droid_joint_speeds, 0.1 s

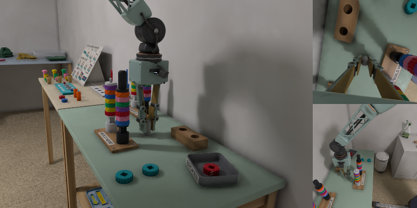R joints 6 64 73 0 43 -103, 981 -97 42, 0 0 -100, -99 -13 0, 25. Torso joints 158. Camera 559 -885 377, 48 83 -27, 87 -49 3

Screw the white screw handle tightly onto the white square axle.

[0.00, -0.08, 0.03, 0.00, 0.04, -0.09, 1.00, 0.000]
